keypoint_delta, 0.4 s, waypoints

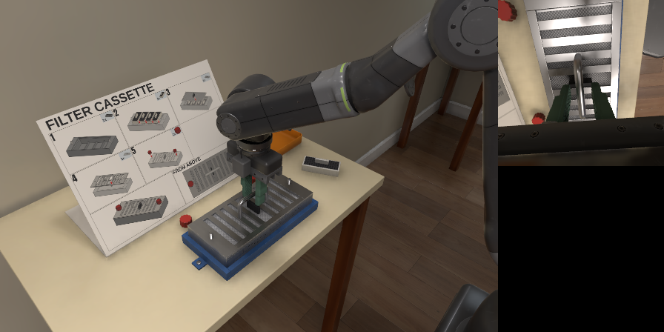R 10 553 632, 0 100 0, 71 0 -71, 28. Base. Camera 1496, 0 60 80, 100 0 0

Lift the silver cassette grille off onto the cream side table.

R501502500519501480480501519 B500500500
